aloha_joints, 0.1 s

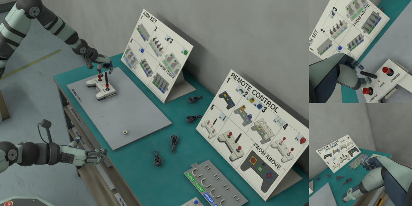R joints 144 58 45 134 28 28 34, 511 -128 263, 41 82 -40, 86 -50 -13, 81, tips 13 -10 103, 18 89 104, 3 90 105, -11 90 102. L joints 145 18 -31 112 -5 9 -1, 473 474 96, 1 2 -100, -85 -53 -2, 17, tips 13 -19 105, 13 -60 105, 5 -36 59, -8 -34 54. Torso joints 687. Base. Camera 715 -875 1099, -1 75 -66, 100 1 0
[2.534, 0.321, -0.549, 1.949, -0.094, 0.153, -0.023, 0.21, 0.013, -0.019, 0.105, 0.013, -0.060, 0.105, 0.005, -0.036, 0.059, -0.008, -0.034, 0.054, 2.509, 1.005, 0.791, 2.344, 0.490, 0.496, 0.593, 1.00, 0.013, -0.010, 0.103, 0.018, 0.089, 0.104, 0.003, 0.090, 0.105, -0.011, 0.090, 0.102, 0.687, 0.000, 0.000, 0.000]

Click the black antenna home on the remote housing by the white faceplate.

[2.534, 0.321, -0.549, 1.949, -0.094, 0.153, -0.023, 0.22, 0.013, -0.019, 0.105, 0.013, -0.059, 0.105, 0.005, -0.036, 0.061, -0.008, -0.034, 0.055, 2.509, 1.005, 0.791, 2.344, 0.490, 0.496, 0.593, 1.00, 0.013, -0.010, 0.103, 0.018, 0.089, 0.104, 0.003, 0.090, 0.105, -0.011, 0.090, 0.102, 0.688, 0.000, 0.000, 0.000]
